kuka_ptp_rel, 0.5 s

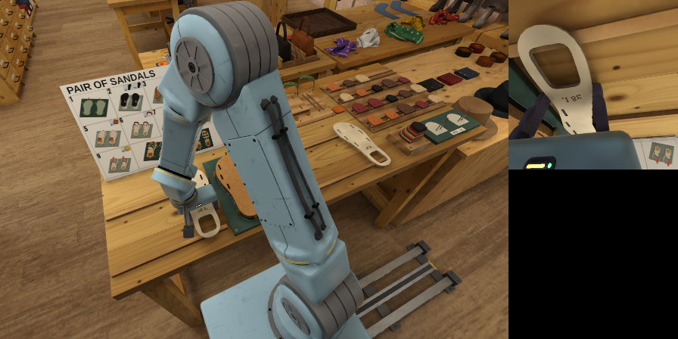R joints -13 29 16 132 -27 25 38, 394 164 13, 0 1 -100, -4 100 1, 66. Torso joints 514. Base. Camera 9 151 625, 58 -28 -77, -43 -90 0

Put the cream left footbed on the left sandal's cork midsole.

PTP_REL {A1 4.22, A2 -4.13, A3 3.32, A4 -0.25, A5 1.60, A6 5.21, A7 -5.32}
GRIP(57.1)
